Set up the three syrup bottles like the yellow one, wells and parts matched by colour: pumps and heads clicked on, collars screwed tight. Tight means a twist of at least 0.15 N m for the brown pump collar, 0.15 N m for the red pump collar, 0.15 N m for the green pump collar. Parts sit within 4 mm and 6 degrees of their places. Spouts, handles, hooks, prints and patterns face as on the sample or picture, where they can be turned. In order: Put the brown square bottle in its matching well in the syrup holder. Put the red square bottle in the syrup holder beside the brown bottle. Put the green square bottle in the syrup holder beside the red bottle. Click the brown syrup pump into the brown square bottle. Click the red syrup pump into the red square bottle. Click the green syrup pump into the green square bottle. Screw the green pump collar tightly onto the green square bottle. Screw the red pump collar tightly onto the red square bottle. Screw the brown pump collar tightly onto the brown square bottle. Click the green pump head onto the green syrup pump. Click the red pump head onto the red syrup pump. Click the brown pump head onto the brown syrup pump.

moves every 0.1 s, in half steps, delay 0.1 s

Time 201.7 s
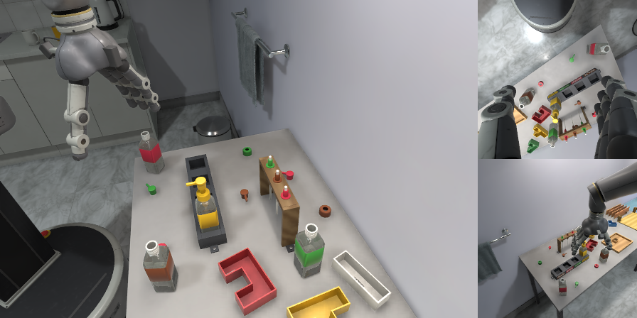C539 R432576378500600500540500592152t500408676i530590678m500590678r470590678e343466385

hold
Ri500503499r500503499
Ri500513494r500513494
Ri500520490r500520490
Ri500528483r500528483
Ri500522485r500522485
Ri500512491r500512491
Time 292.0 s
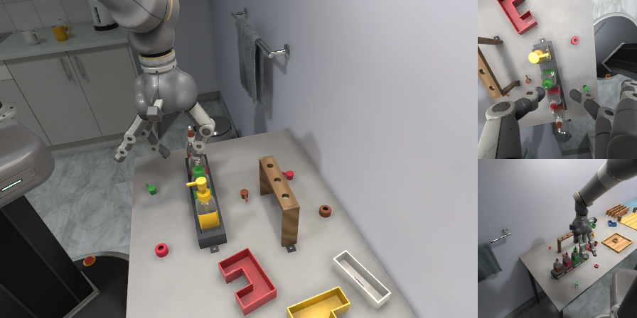C539 R457594376501600500400501496046t500465675i530621661m500534678r470621660e378465376

R443560439498434502500i500503497r500504496
R460568433498432500500i500503497r500502498
R476572435500436500500i500503497r500502498
R488572436500442500500i500503497r500503497
R497574445500448500500i500503497
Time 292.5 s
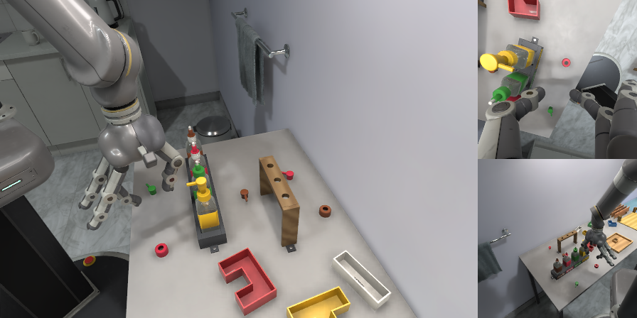C539 R445612358500600500422500438046t500465675i530618663m500534678r470622659e387466370

R501574456500454500500i500503497
R504562470500466500500
R504546486500478500500i500505496
R500526496
R500508498500498498500
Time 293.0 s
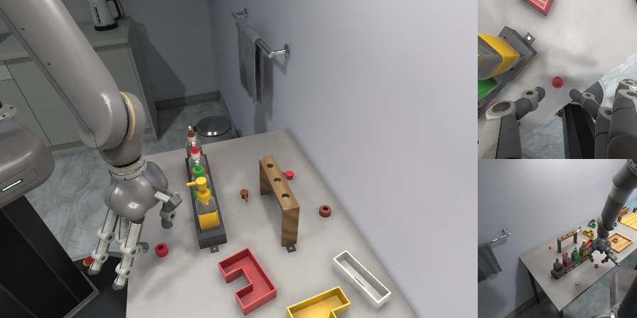C539 R446629350499600500447500415046t500465675i530617664m500534678r470622659e402473366

Ri500505496
R498498500500500500500i500505496
hold
R500500500t500501500m500499500r500503497
R500510500t500504500m500495500
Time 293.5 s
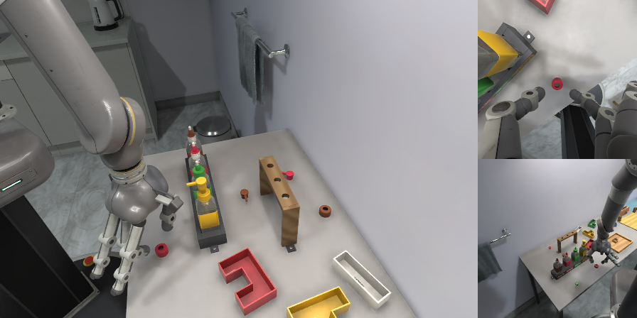C539 R446630350500600500447500415046t500465675i530623658m500534678r470622659e402473366

R502522500
R502532500t500504500m500495500r500503497
R500534500t500504500m500495500
R498528500t500504500m500495500
R500520500t500504500m500495500
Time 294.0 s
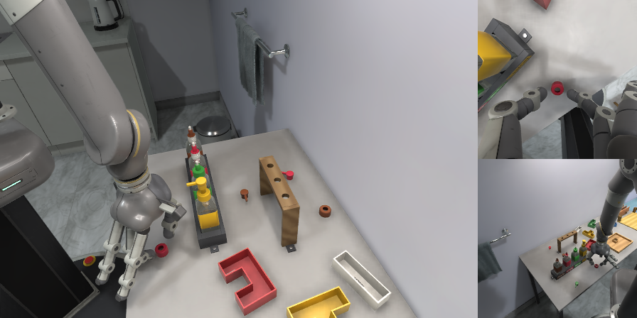C539 R446636350500600500447500415035t500469675i530623659m500528678r470621660e408477365

R500512500t500504500m500495500
Rt500504500m500495500
Rt500504500m500495500
Rt500501500m500497499
Rt500511496i500499501m500481492r500501499
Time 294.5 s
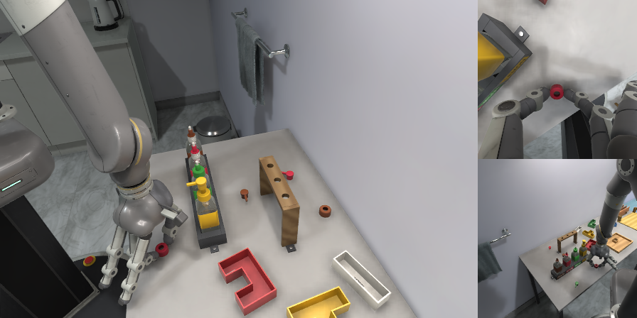C539 R446639350500600500447500415025t500474676i530623659m500522678r470621660e411479365

Rt500522491i500496504m500466483r500498502
Rt500528488i500492507m500460478r500494505
Rt500527488i500491507r500493506
Rt500527488i500492506m500460479r500492506
R500482500498496500500i500492505r500494504
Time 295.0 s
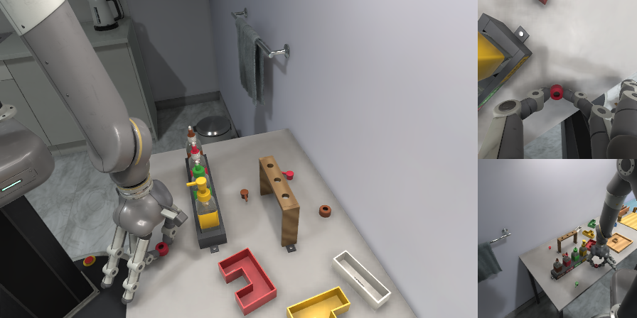C539 R446639350500600500447500415020t500476675i530615666m500519677r470614666e411479365

R500456500498488500500i500493505m500460478r500495504
R500440502500468500500i500493504r500495503
R500436502500444502500i500494504r500495503
R502438502500430502500i500497502
R503440506500426502500i500497502r500496502
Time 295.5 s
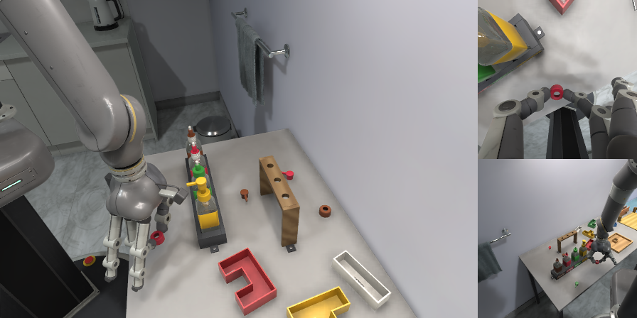C539 R446625350500600500477500403020t500476675i530604672m500519677r470606671e397470363

R503446506500426502500i500499500r500496502
R503448508500426500500
R503452508500428500500i500499500r500496502
R505454511500428502500i500497501r500496502
R506456513500426502500i500496502
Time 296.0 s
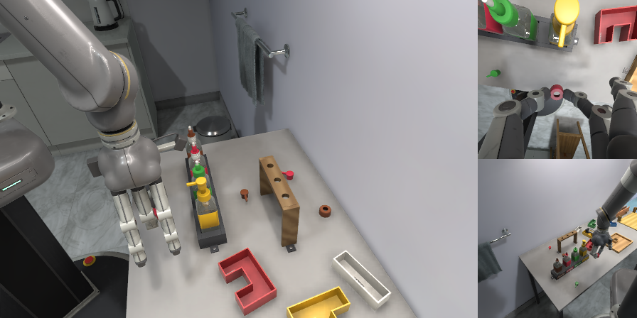C539 R447610352501600499548499412020t500476675i530602673m500519677r470600674e384464358

R506458515500426500500i500496502r500497501
R504460515500426500500i500496502
R506460517500426500500
R508462519500426500500i500497501r500498501
R508464519500426500500
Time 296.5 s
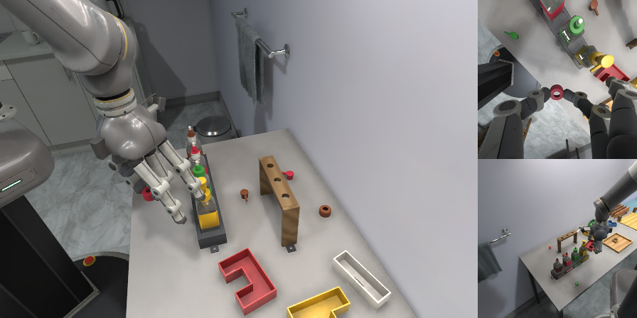C539 R449599357501600499594499466020t500476675i530596676m500519677r470597676e376461355

R507466521500428500500
R507468523500428500500
R511468526500426500500
R511470526500426500500
R511474528500426500500
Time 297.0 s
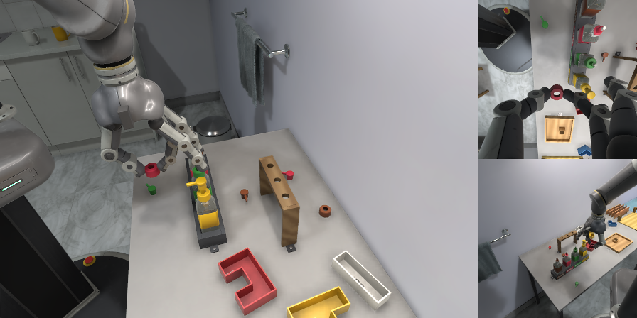C539 R451589363502600500593498537020t500476675i530595676m500519677r470595676e372460354

R510474530500426500500
R512476532500426500500
R512478532500426500500
R512482534500426500500
R514484536500426500500
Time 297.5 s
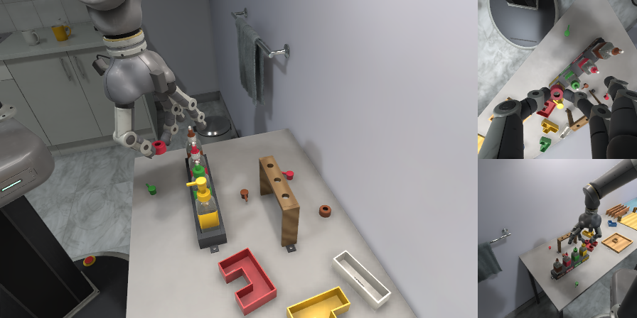C539 R454582372502600501545498589020t500476675i530595676m500519677r470595676e372460355

R516486536502426500500
R515490538502426500500
R515494540500426500500
R517498542500426500500
R517504544502426500500
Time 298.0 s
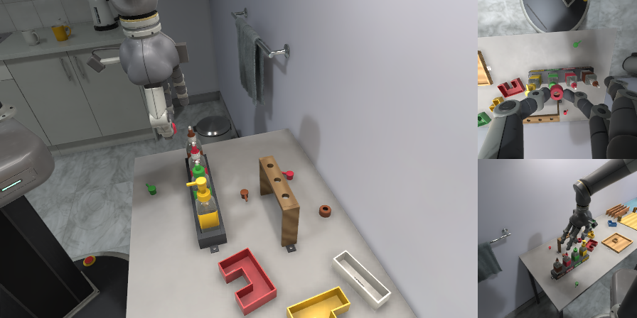C539 R458580381500600502481498598020t500476675i530595676m500519677r470595676e376461356

R517512542502428500500e532512516
R515522540500426500500
R513532538500426500500
R512542530502426500500
R509552521502426500500
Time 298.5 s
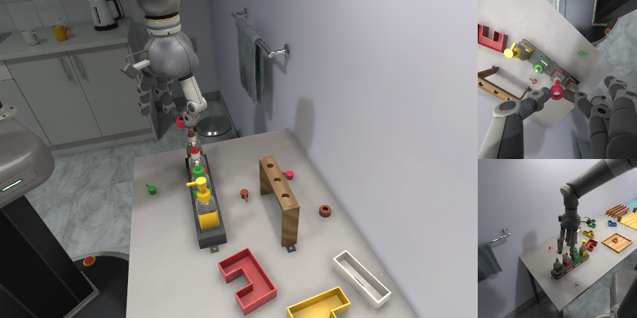C539 R463586394497600502417497555020t500476675i530595676m500519677r470595676e389466359

R506560515500436500500
R503564508500448498500
R500558502502468498500
R500544498
R498526500500500500500
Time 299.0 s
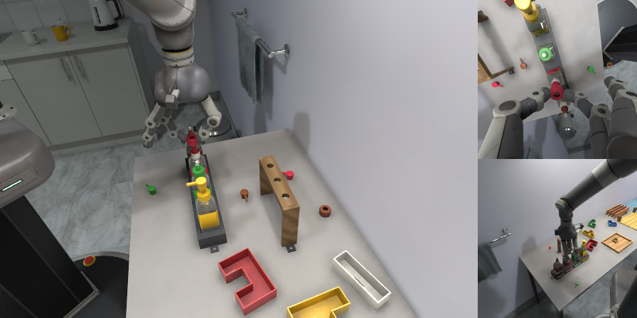C539 R464602397496600501401496510020t500476675i530595676m500519677r470595676e399471360

hold
hold
hold
R502506500
R504514500
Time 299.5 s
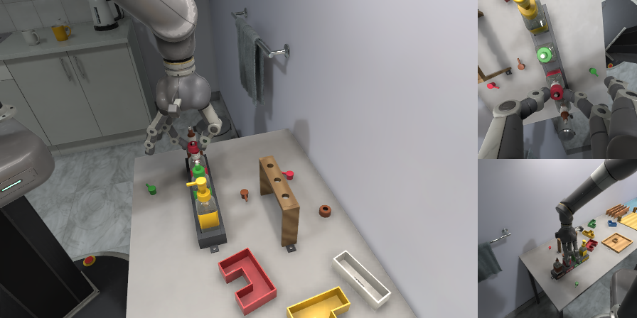C539 R464604397496600501401496511020t500476675i530595676m500519677r470595676e401471360

R502514498
R500510498
R498506500
hold
R500500500
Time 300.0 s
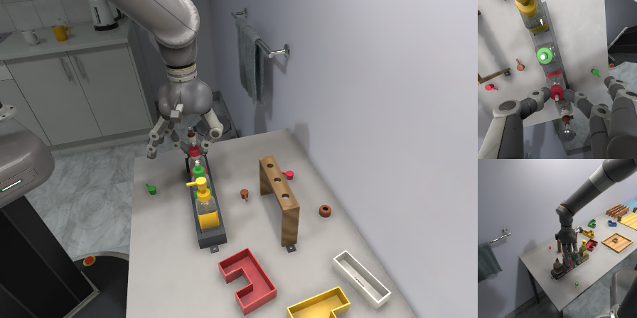C539 R464607397496600501401496511020t500476675i530595676m500519677r470595676e402472361

hold
Ri500495501r500496501
Ri500494502r500495501
Ri500482506r500482506
Ri500482506r500482506
Ri500482505r500482505
Ri500482504r500482504
